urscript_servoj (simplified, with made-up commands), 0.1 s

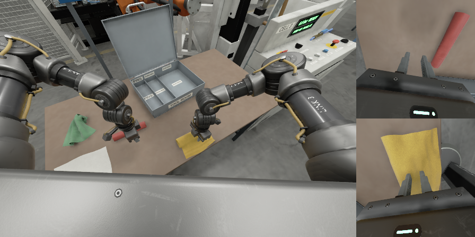R joints 84 11 -118 111 -64 -15 66, 395 -96 857, -1 1 -100, -84 -54 0, 22. L joints 94 31 -119 135 -68 -17 132, 355 224 926, 0 0 -100, 84 54 0, 30. Torso joints 810. Base. Head 2 58. Camera 119 3 1492, 53 2 -85, 4 -100 0
right: servoj([1.4743, 0.1852, -2.0610, 1.9424, -1.1162, -0.2629, 1.1482])
right: rq_move(203)
left: servoj([1.6326, 0.5453, -2.0789, 2.3533, -1.1817, -0.2900, 2.3055])
left: rq_move(185)
set_torso([0.810])
set_base([0.000, 0.000, 0.0000])
set_head([0.0363, 1.0130])

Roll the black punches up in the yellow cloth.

right: servoj([1.4681, 0.1831, -2.0650, 1.9433, -1.1148, -0.2790, 1.1511])
set_base([0.000, 0.000, -0.0003])
set_head([0.0383, 1.0132])
